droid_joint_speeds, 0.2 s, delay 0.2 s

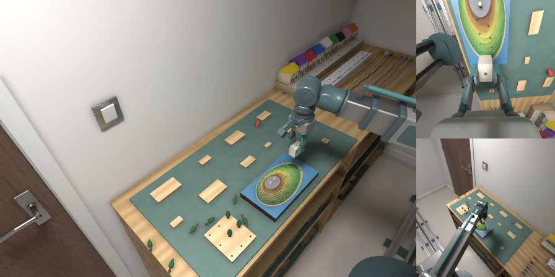R joints -20 100 44 44 -1 -100 -65, 557 182 1012, 0 -2 -100, 100 -9 0, 25. Torso joints 659. Base. Camera 247 843 1696, 56 -48 -68, -69 -72 -7

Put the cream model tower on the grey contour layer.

[-0.23, -0.16, 0.036, 0.036, 0.01, 0.16, 0.12, 0.86, 0.000, 0.000, 0.000, 0.00]
